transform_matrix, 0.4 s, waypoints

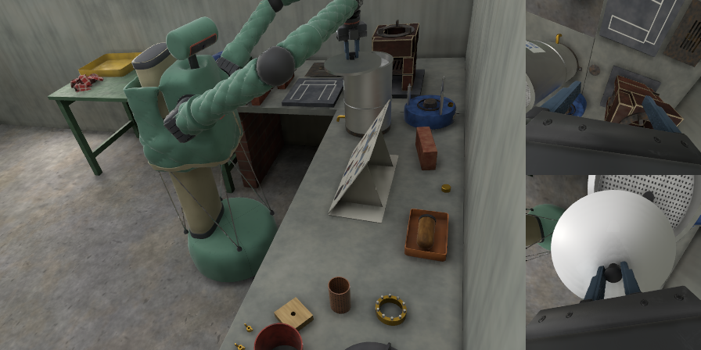R 716 103 405, 0 0 -100, 94 34 -1, 27. L 686 522 412, 0 0 -100, 0 100 0, 110. Camera 884 -1464 1002, -31 75 -58, 95 27 -17
right matrix: -0.335 0.942 -0.005 0.716 0.942 0.335 -0.002 0.103 0.000 -0.005 -1.000 0.405; gripper: 0.027
left matrix: -1.000 0.001 -0.001 0.686 0.001 1.000 0.001 0.522 0.001 0.001 -1.000 0.412; gripper: 0.110

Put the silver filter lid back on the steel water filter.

right matrix: -0.457 0.889 0.004 0.754 0.889 0.457 -0.002 0.194 -0.003 0.003 -1.000 0.401; gripper: 0.001
left matrix: -1.000 0.002 -0.001 0.686 0.002 1.000 0.000 0.523 0.001 0.000 -1.000 0.412
